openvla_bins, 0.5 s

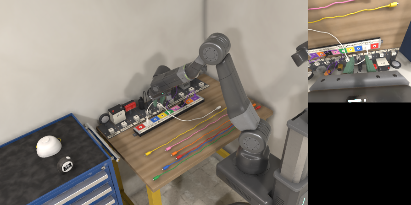R 23 1 1687, -8 61 79, -85 37 -37, 32. Base. Camera 1205, -9 -80 -59

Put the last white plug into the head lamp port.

189 107 147 91 97 72 75 128 128 128
